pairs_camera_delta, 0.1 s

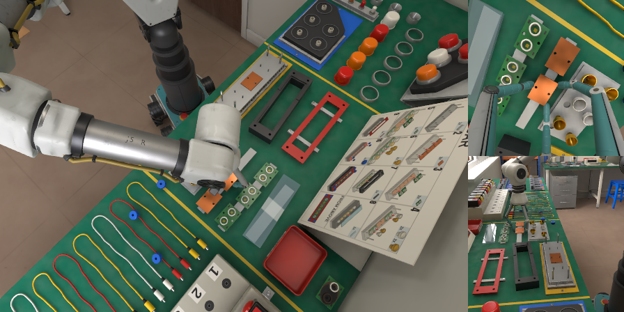R -24 58 716, 1 36 93, -76 -60 24, 55, tips 0 -35 199, 28 18 199, -28 18 199. Base. Camera 1483, -1 -36 -93

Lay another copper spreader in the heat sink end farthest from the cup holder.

position x=+0 y=-4 z=-12 grip=-15 thumb thumb_x=+0 thumb_y=+8 thumb_z=-1 index index_x=-2 index_y=-6 index_z=-1 middle middle_x=+2 middle_y=-6 middle_z=-1 | base forward=+0 left=+0 turn_left=+0.0
